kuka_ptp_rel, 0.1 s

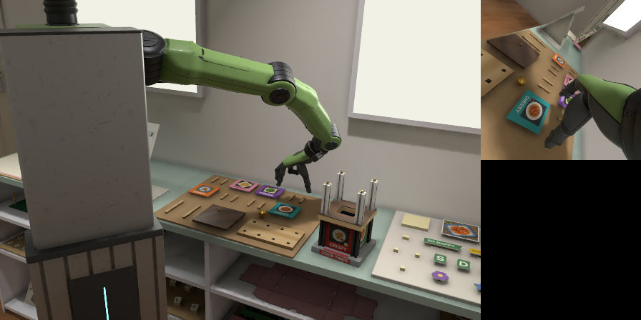R joints -57 75 44 61 44, 153 -662 96, 9 -9 -99, 84 54 3, 93, tips 15 -8 124, 23 97 127, 6 102 125, -10 40 66. Torso joints 741. Base. Camera -970 82 685, 84 -41 -35, -43 -90 1

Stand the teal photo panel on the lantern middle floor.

PTP_REL {A1 1.27, A2 -1.58, A3 1.53, A4 -3.40, A5 -2.32}
GRIP(93.3)
